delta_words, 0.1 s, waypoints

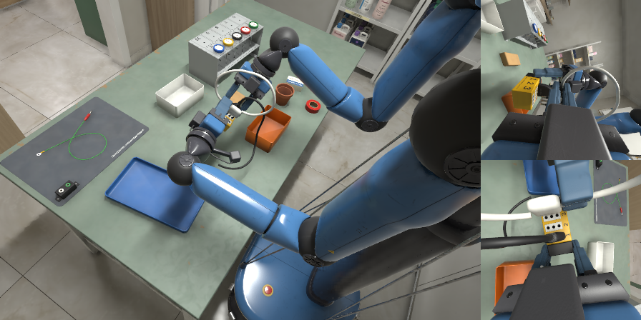R 56 605 617, -50 83 -25, -85 -41 33, 45. L 28 541 554, 36 0 93, 39 -91 -15, 8. Base. Camera 1584, 11 81 57, 99 -13 0

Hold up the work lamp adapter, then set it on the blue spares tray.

R right 1 tipaway 0 close 10 L right 0 tipaway 0 close 8 B500500500
